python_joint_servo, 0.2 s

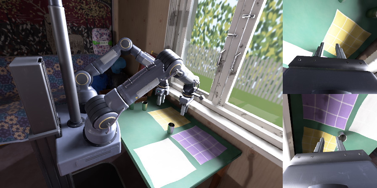R joints -5 55 0 65 -23 63 -94, 607 -167 162, 0 0 -100, -94 -35 0, 38. L joints -14 59 15 73 -35 63 -26, 544 2 162, 0 0 -100, 94 35 0, 38. Torso joints 548. Base. Camera -57 -687 669, 47 76 -45, 86 -50 6
right.servo_j([-0.089, 0.965, 0.001, 1.140, -0.395, 1.101, -1.649])
right.gripper.move(0.038)
left.servo_j([-0.249, 1.024, 0.261, 1.275, -0.616, 1.096, -0.454])
left.gripper.move(0.038)
torso.move(0.548)
base.move(0.000, 0.000, 0.000)

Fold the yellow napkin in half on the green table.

right.servo_j([-0.122, 1.010, -0.018, 1.094, -0.374, 1.107, -1.534])
left.servo_j([-0.189, 1.057, 0.278, 1.198, -0.637, 1.126, -0.626])
